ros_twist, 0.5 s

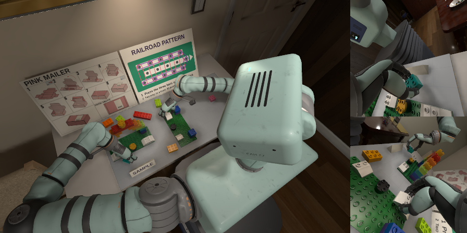R 424 21 62, -1 -1 -100, 0 100 -1, 26, tips 13 18 105, 18 57 105, 3 58 105. L 309 289 63, 0 0 -100, 76 65 0, 26, tips 12 -18 104, 17 -57 105, 3 -57 105. Base. Camera 35 232 798, 42 -28 -86, -50 -86 4

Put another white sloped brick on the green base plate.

right_twist: {linear: {x: 0.008, y: 0.002, z: -0.047}, angular: {x: -0.01, y: 0.01, z: -0.02}}
right_gripper: {position: 0.011}
right_thumb: {thumb_x: 0.000, thumb_y: 0.001, thumb_z: -0.001}
right_index: {index_x: 0.000, index_y: 0.000, index_z: 0.000}
right_middle: {middle_x: 0.000, middle_y: 0.002, middle_z: 0.000}
left_twist: {linear: {x: 0.000, y: -0.001, z: 0.000}, angular: {x: 0.00, y: 0.00, z: 0.00}}
left_gripper: {position: 0.011}
left_thumb: {thumb_x: 0.000, thumb_y: 0.000, thumb_z: 0.000}
left_index: {index_x: 0.000, index_y: 0.000, index_z: 0.000}
left_middle: {middle_x: 0.000, middle_y: 0.000, middle_z: 0.000}
cmd_vel: {linear: {x: 0.000, y: 0.000}, angular: {z: 0.000}}
